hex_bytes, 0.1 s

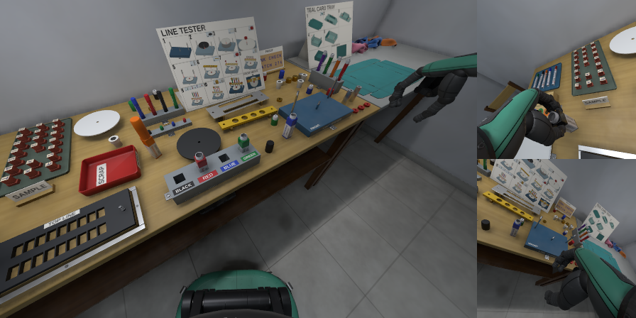R 410 223 334, 0 100 -1, -23 1 97, 47, tips 15 16 124, 24 78 125, 7 78 125, -10 40 66, -21 39 59. L -576 270 103, 0 100 0, 87 0 -50, 21, tips 15 -29 124, 24 -65 126, 7 -65 125, -10 -41 58, -21 -40 53. Base. Camera 423, 0 78 62, 100 -1 0

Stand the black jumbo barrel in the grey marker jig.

80080080080080080083880080080080080080080080080080080080080080080090983978F8027FD856EF6800800800800800800800800800800800800800800800800800800
